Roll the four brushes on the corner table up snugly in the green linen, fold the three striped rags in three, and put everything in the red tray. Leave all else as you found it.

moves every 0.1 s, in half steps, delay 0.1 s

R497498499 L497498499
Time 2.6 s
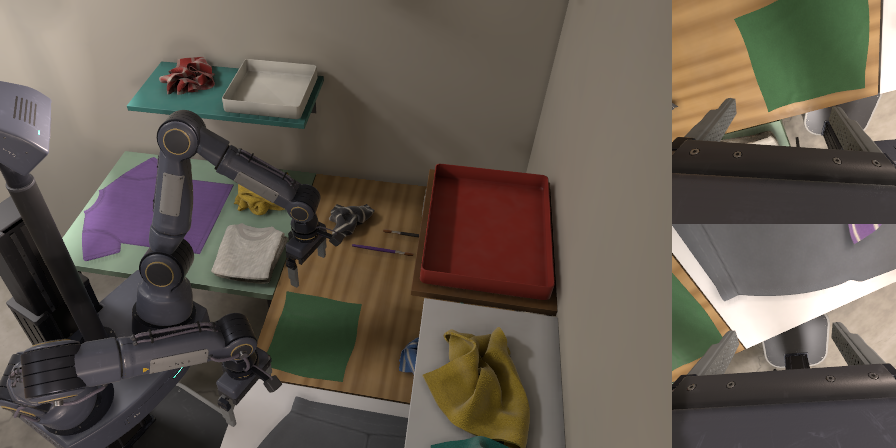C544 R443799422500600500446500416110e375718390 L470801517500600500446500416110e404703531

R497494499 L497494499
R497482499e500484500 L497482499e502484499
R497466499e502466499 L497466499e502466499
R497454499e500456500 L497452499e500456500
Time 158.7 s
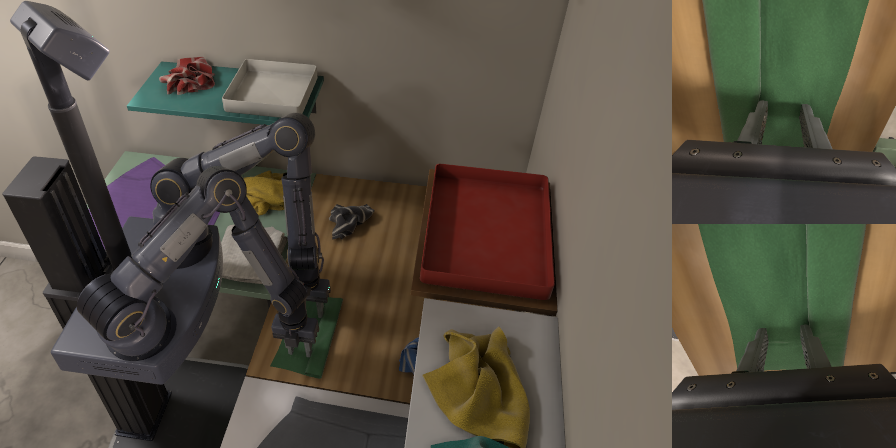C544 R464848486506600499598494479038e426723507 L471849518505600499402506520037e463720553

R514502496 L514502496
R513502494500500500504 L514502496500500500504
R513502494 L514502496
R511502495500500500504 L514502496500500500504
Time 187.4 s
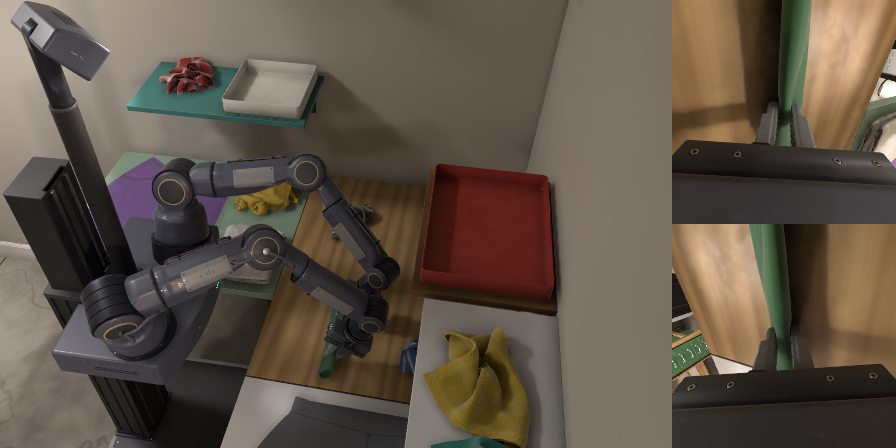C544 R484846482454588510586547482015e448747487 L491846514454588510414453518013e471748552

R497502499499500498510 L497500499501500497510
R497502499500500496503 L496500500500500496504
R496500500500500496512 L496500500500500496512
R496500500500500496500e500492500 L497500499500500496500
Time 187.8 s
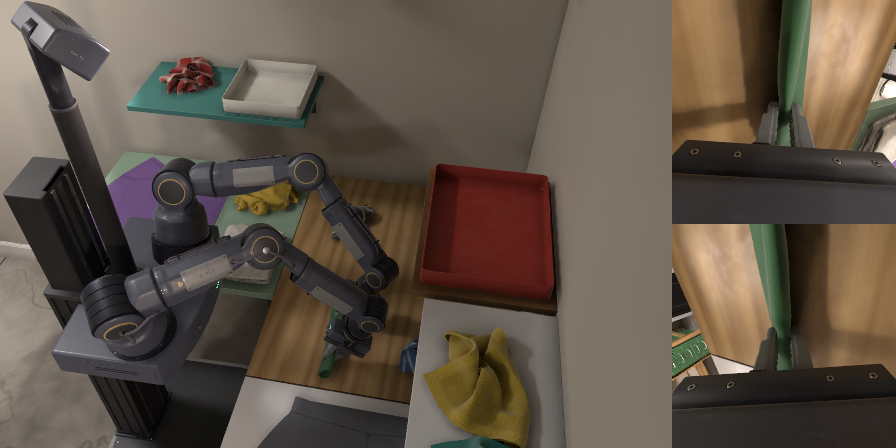C544 R484846482455589510587546482013e448747488 L490846514455589509413454518012e471747552

R497500499500500496515e499490498 L497500499500500496515
R499492498499500494500 L499492498499500494500
R502486499498500492500 L502486499498500492503
R506480499497500490500 L506480499497500490500
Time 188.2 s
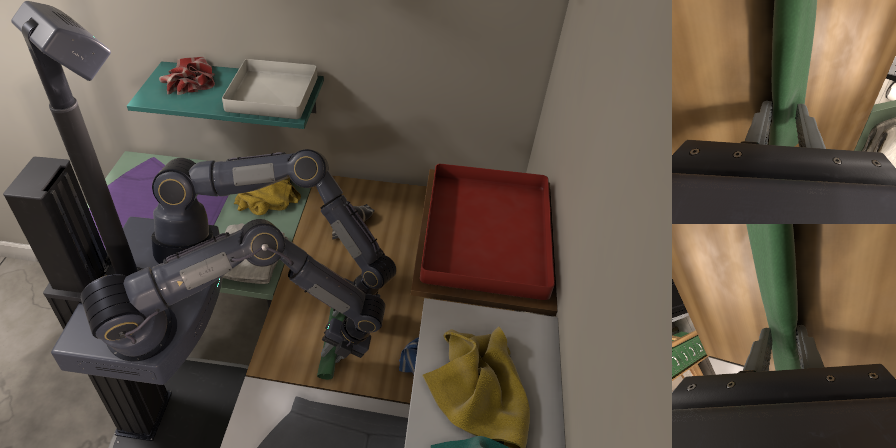C544 R484846482458590509588543481028e447744489 L490845514458590509411457518027e470745553

R508476498498500489504 L508476498499500491500
R508474498498500489500 L508474498499500491500
R503474498498500489509 L503474498498500489511
R500476500496500486500 L499476498495500484500e492468521
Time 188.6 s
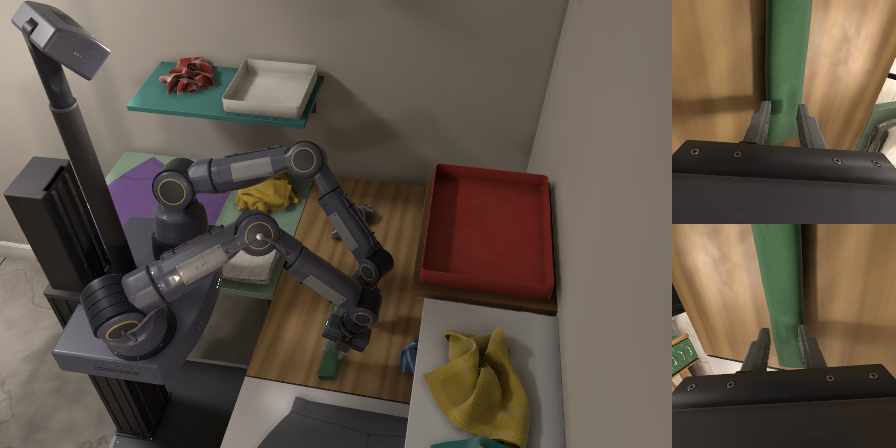C544 R485841482465593508591536481032e445739491 L492841514464593508409463519030e469739555

R495478499495500480510 L495476499495500480509
R491478501494500475500 L492478502495500477500
R489476502494500475509 L489478502496500474510
R489478502494500475500 L489480502496500474500
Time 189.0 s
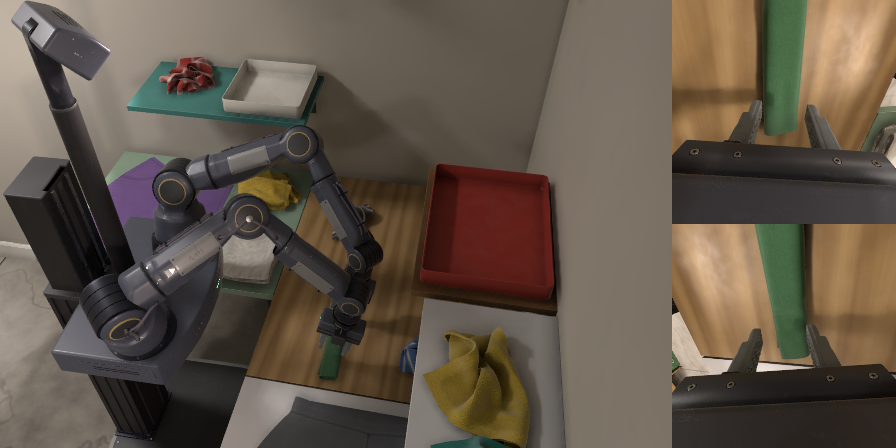C544 R485836482478597505595523480051e439730496 L492836514478597505405477520050e467730559

R490482499495500477500 L491482501495500477500
R493490500498500485500 L493488500496500486500
hold
R499500498
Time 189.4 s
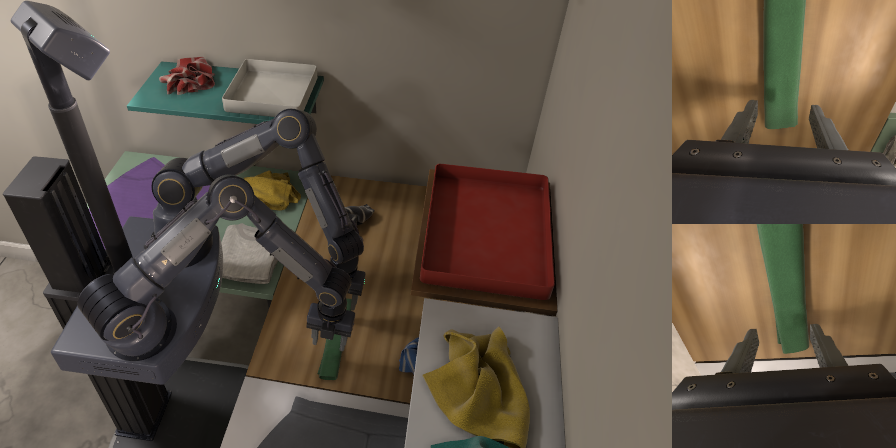C544 R483833482493600502598507479060e432722501 L490833514493600502402493520060e463721561

hold
R497500499500500500503 L497500499500500500503
R499508498499500498500 L497508499500500496500
R502518499499500494505 L497518499499500494505
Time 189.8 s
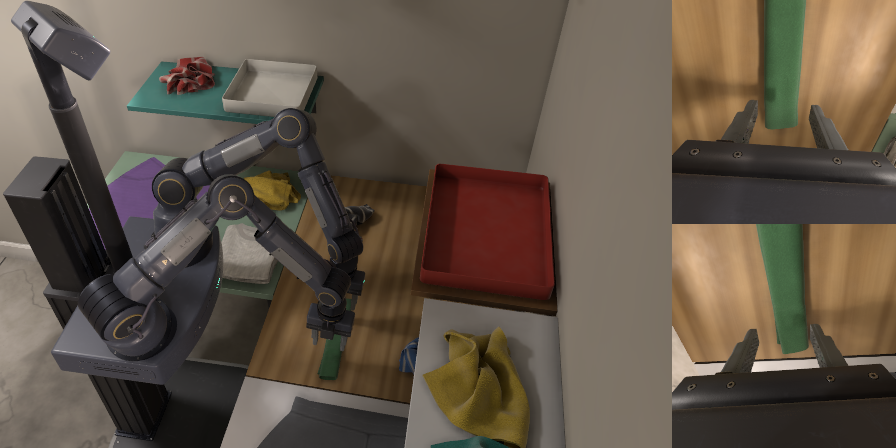C544 R483833482493600502598507479060e432722501 L490833514493600501402493520060e463721561

R503524498499500494500 L497524499499500494500
R505528497499500494505 L497528499499500494503
R505528497499500494500 L497528499499502494500
R502528499499500494500 L497526499499500494500
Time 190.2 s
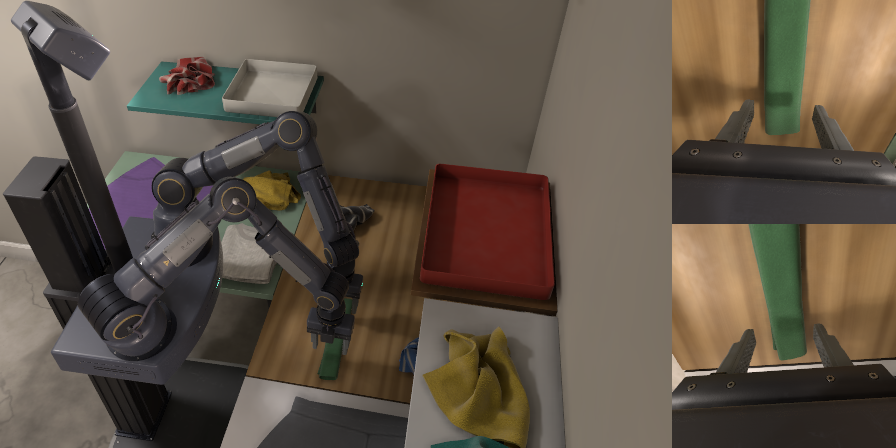C544 R484838482497600500598503479067e433725501 L490838514498600500402498520068e464722560

R500526500500500496500 L497524499
R497522499 L499522498
R499520498 L499522498
R499520498 L497520499
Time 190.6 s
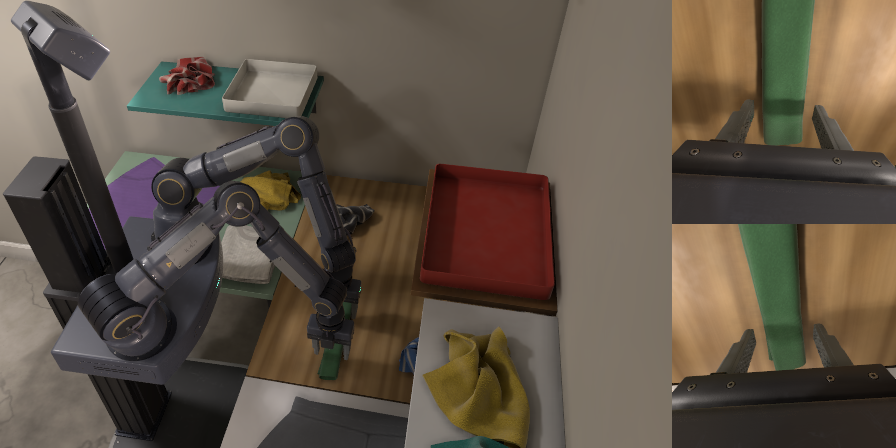C544 R485844482500600500598500479067e434728502 L490844514500600500402500520068e465725558

R497518499 L497518499
R497514499 L499514498
hold
hold
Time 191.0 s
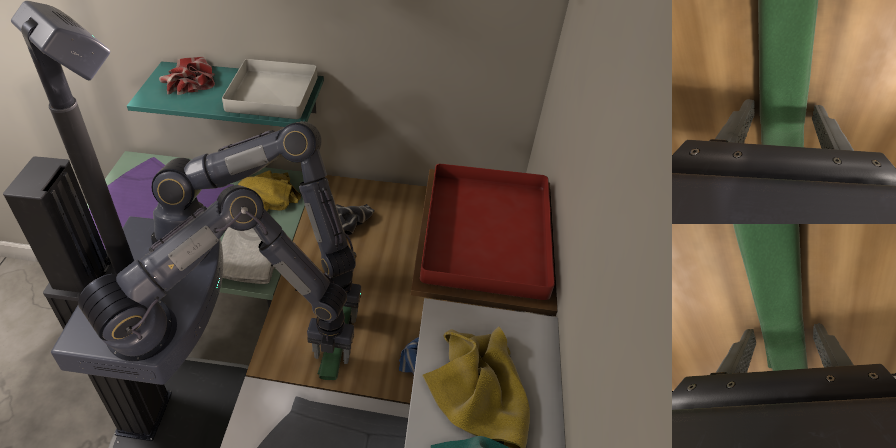C544 R485848482500600500598500479067e436731502 L490848514500600500402500520068e466728557

hold
R497500499500500500497 L497500499500500500497
hold
hold
R500498500500500500497
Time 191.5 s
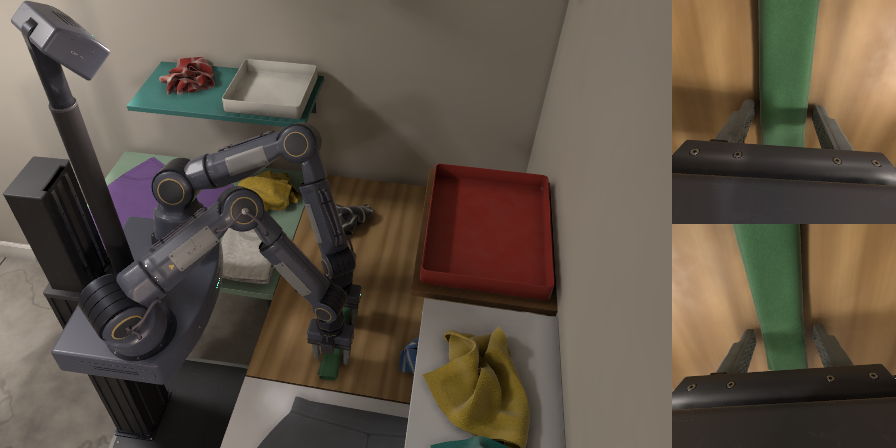C544 R485848482500600500598500479064e436732502 L490848514500600500402500520068e466728557

L497498499500500500497
R499498498500500500497
L498498501502500499497
R497498499500500500497
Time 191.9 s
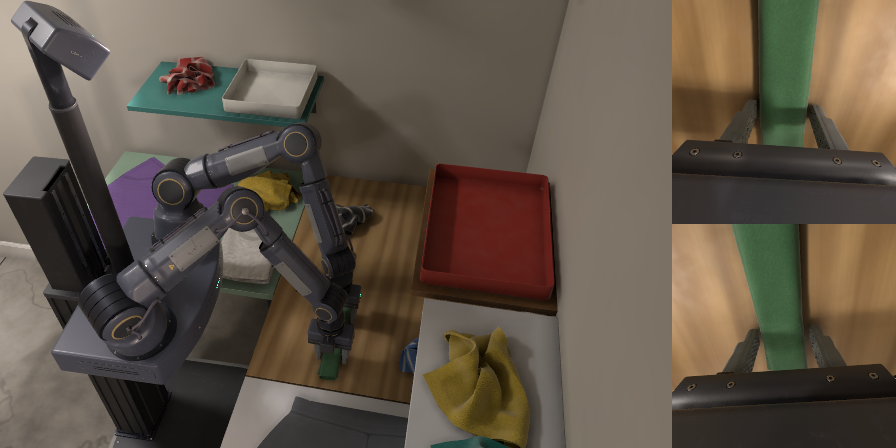C544 R485848482500600500598500479058e436732502 L490848514500600500402500520062e466728557

L499498498500500500497
R497498499500500500497
L499498498500500500497
R499500498502500499497
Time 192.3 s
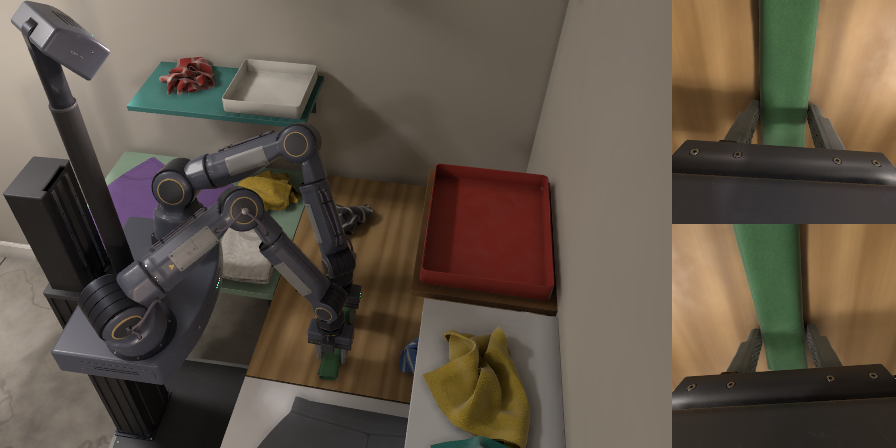C544 R485848482500600500598500479052e436732502 L490848514500600500402500520056e466728557

L497498499500500500497
R497498499500500500497
L497500499500500500497
R499498498499500498497
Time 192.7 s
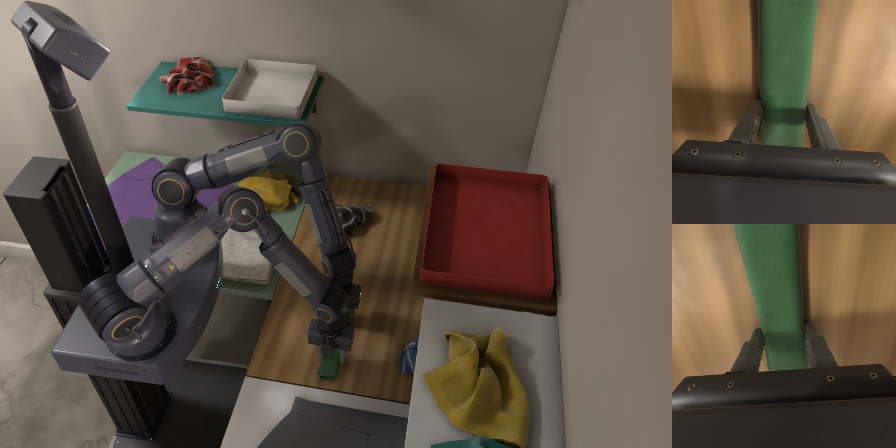C544 R485848482500600500598500479047e436731501 L490848514500600500402500520050e466728557

R499500498 L499498498500500500497
R498500501500500500497
L497498499500500500497
R499498498500500500497
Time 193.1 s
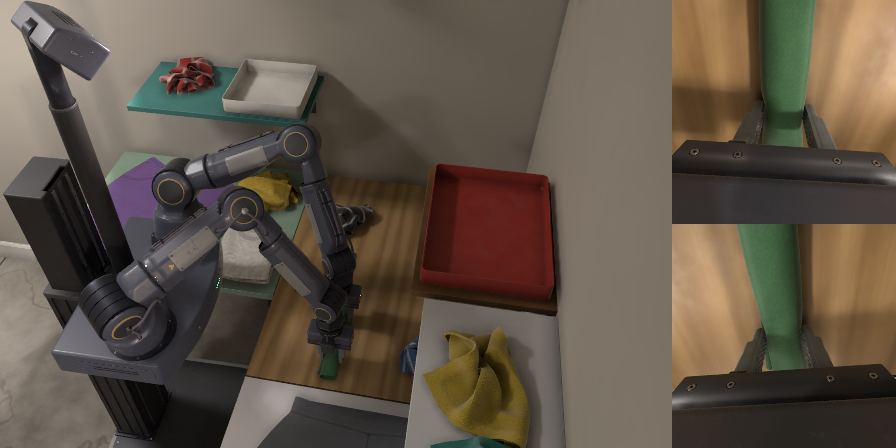C544 R485848482500600500598500479041e436732502 L490848514500600500402500520044e466728557

L497498499500500500497
R499498498500500500497
L500498500500500500497
R497498499500500500497
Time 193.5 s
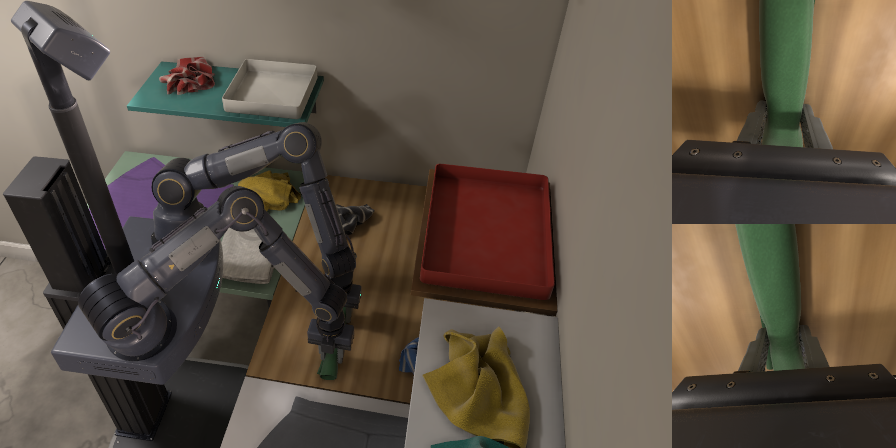C544 R485848482500600500598500479035e436732502 L490848514500600500402500520038e466728557

L497500499501500497497
R497500499502500499497
L497498499500502500497
R499498498500500500497
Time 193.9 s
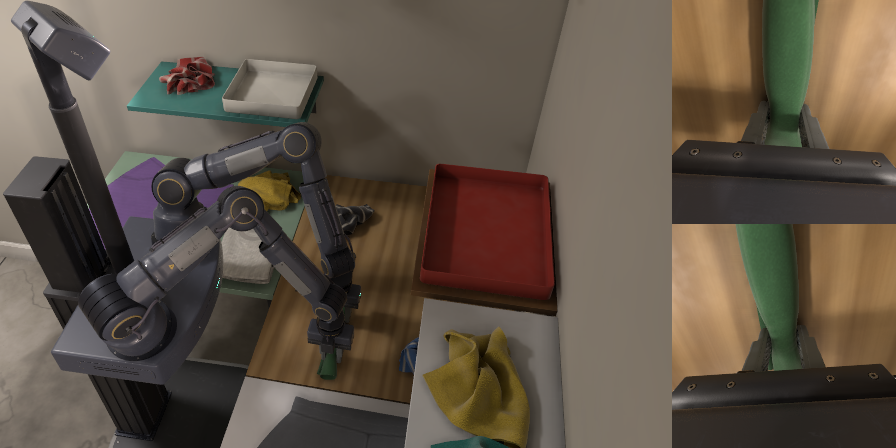C544 R485848482500600500598500479030e436731502 L490848514501600500402501520032e466728556

L499498498500500500497
R497498499500500500497
R497500499 L497500499500500500497
R498500501500500500497
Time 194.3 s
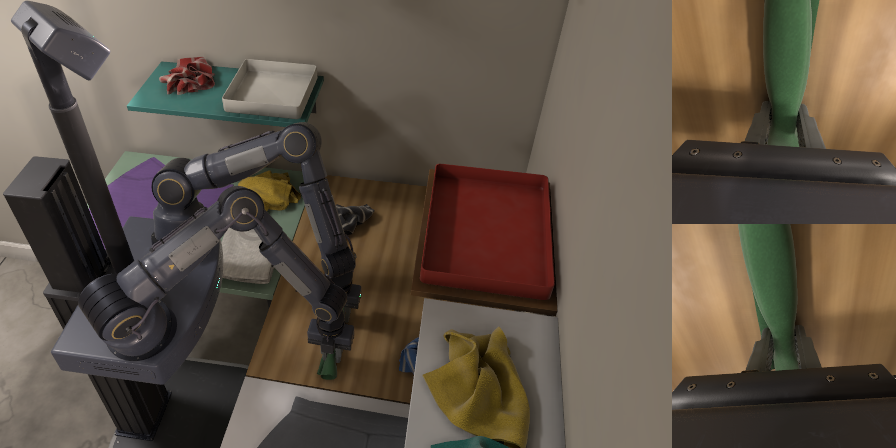C544 R485848482500600500598500479024e436731502 L490848514500600500402500521027e466728556

L497498499500500500497
R499500498500500500497 L497498499
L497500499500500500497
R499500498499502498497
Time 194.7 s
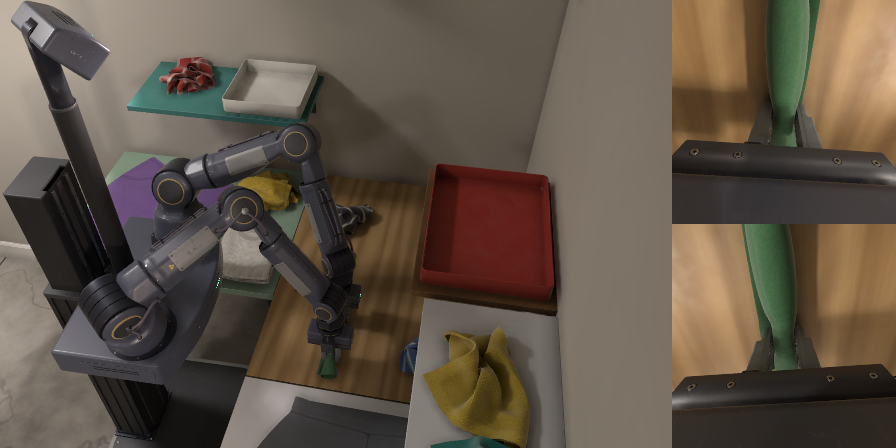C544 R485848482500600500598500480023e436731502 L490848514500600500402500521023e466728557

hold
hold
hold
R487500501 L487500501
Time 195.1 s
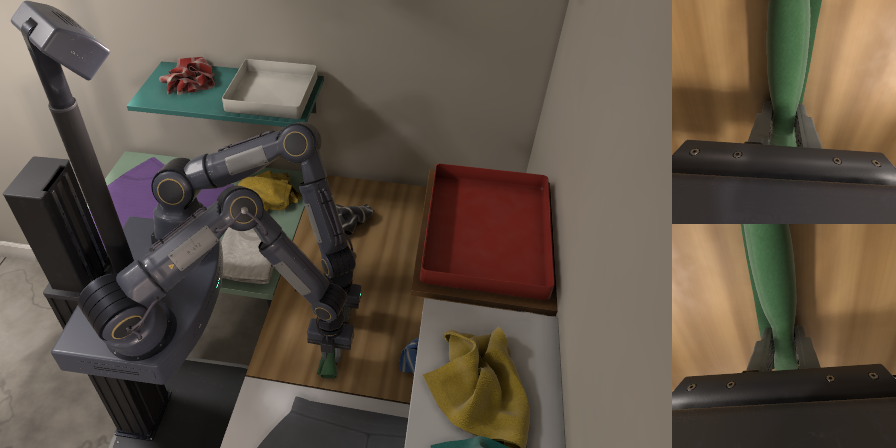C544 R485848482500600500598500479023e436731502 L490848514501600499402501520023e466728557

R476500503 L479500504
R468500505 L473498505
R466500506 L471498506501500502497
R471500506 L474500504
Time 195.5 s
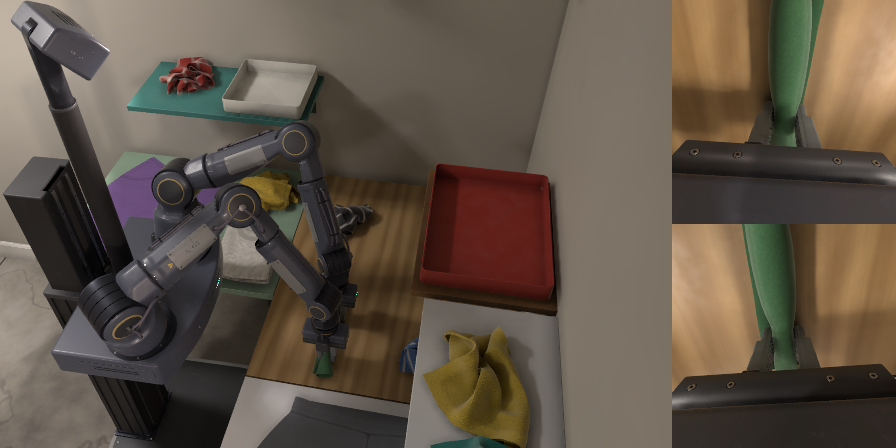C544 R481848483500600500598500479023e434730503 L487848515501600500402501520023e465726556

R477500505501500502500 L483500503
R487498501501500506500 L491498501500502504500
R495498499505500511497 L497496499503502510500
R496496500504500514497 L493496500505500516497
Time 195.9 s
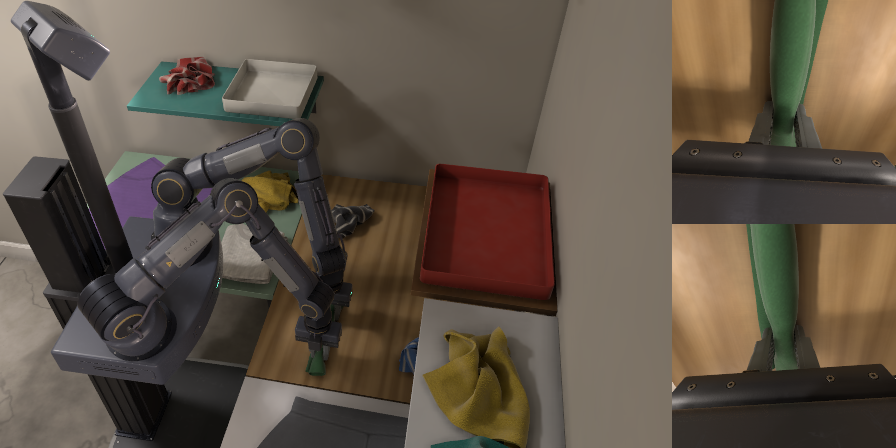C544 R477848484499600500598501479022e433728504 L484848515499600500402499521022e465725556

R501494497504500514500 L499494498504500514500
R502492499502500515497 L502494499502500515500
R505492497504500514500 L503492498502500515500
R503492498504500514497 L503492498504500514497
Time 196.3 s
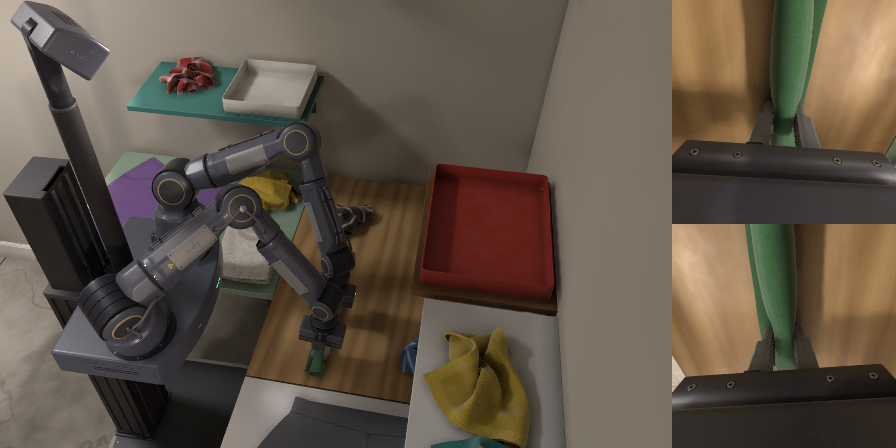C544 R477847484488599502597512479021e435730502 L484847515489599503403488521021e466729559

R503494498503500512500 L503494498503500512500
R503496498504500514500 L505494497504500514500
R503496498503500517500 L503496498504500514500
R505496497503500517500 L505496497502500515500
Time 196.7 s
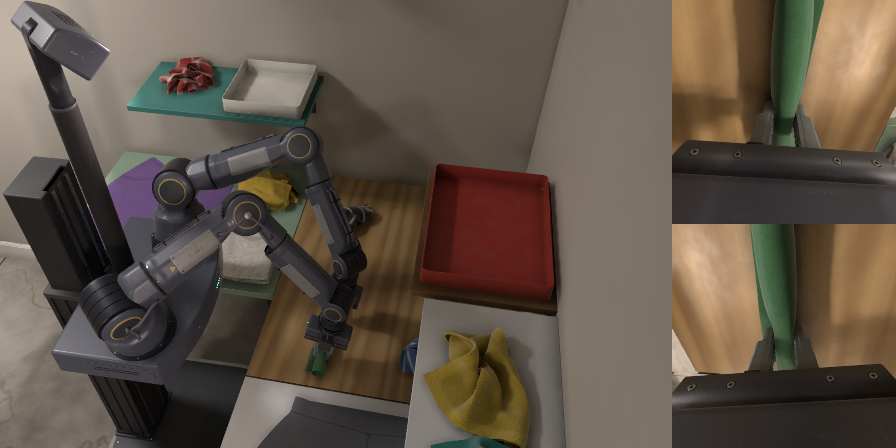C544 R478846483478597505595522480021e438733499 L485846515478597505405477520021e468733559

R505496497504500514500 L505496497503500517500
R507498496504502514500 L507498496505500516500
R508498498503502517500 L508498498505500516500
R508498498503500517500 L508498498503500517500
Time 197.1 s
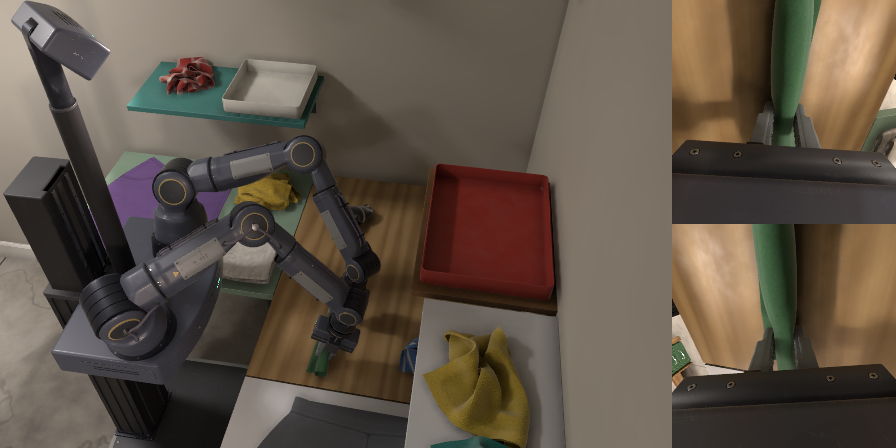C544 R480846483467594507592534480021e443738495 L487846515467594507408466520021e469739557

R508498498504500514500 L505498497502500515500
R507498496503500510500 L505498497502500511500
R507500496502500508500 L508498498501500506500
R508500498501500506500 L508500498501500506500
